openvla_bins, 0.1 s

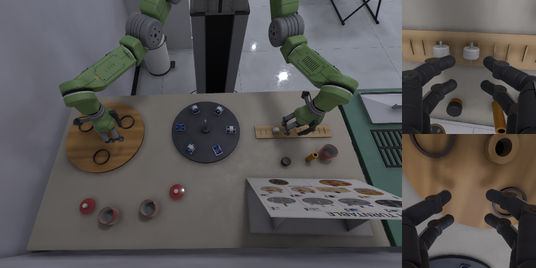R -341 -6 779, 3 43 90, -28 -86 42, 43, tips 18 -30 147, 18 30 147, -18 29 146, -18 -30 146. L 371 -20 782, -8 43 90, 100 2 7, 35, tips 18 25 147, 18 -25 147, -18 -24 147, -18 25 147. Base. Camera 774, -3 -43 -90

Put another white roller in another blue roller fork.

128 128 128 128 128 128 88 128 128 128 128 128 128 128 128 128 128 128 128 128 128 129 128 128 128 70 128 128 128 128 128 128 128 128 128 128 128 128 128 128 128
